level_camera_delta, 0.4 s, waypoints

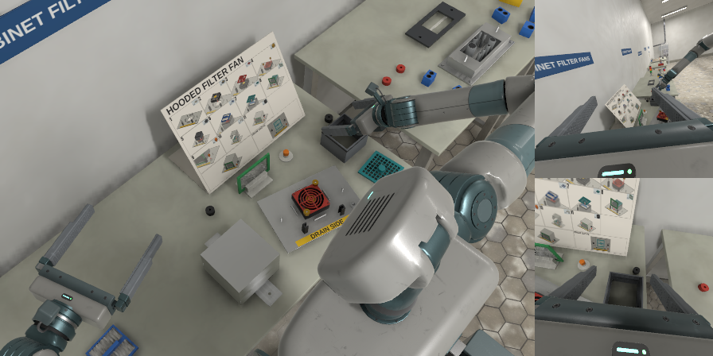R 210 1143 918, -50 71 50, 71 0 70, 126. L -266 794 390, 38 7 92, 92 9 -39, 128. Camera 1273, -1 85 53, 100 1 0

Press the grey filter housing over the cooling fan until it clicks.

R536502475500500500500 L500500499500500500500
